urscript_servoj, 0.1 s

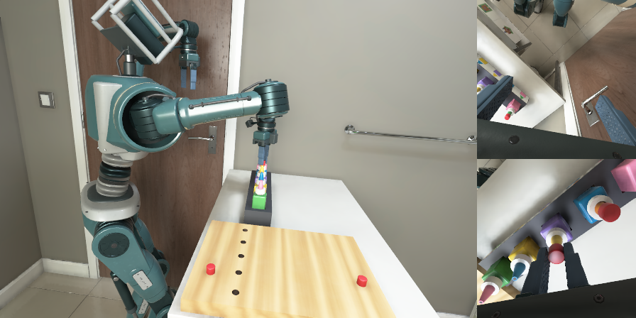R joints 106 31 -107 95 -77 81 -61, 480 -127 172, 0 0 -100, 86 51 0, 20. L joints -17 140 65 115 149 -95 65, 265 147 427, 0 0 -100, 0 100 0, 110. Torso joints 441. Base. Camera -86 -946 479, 47 83 -29, 88 -47 7
servoj([1.8473, 0.5496, -1.8689, 1.6535, -1.3460, 1.4052, -1.0580]) # right
rq_move(209) # right
servoj([-0.2923, 2.4505, 1.1382, 2.0047, 2.5975, -1.6506, 1.1337]) # left
rq_move(0) # left
set_torso([0.441])
set_base([0.000, 0.000, 0.0000])

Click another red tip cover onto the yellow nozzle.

servoj([1.8278, 0.5506, -1.8779, 1.6582, -1.3644, 1.3859, -1.0529]) # right
rq_move(235) # right
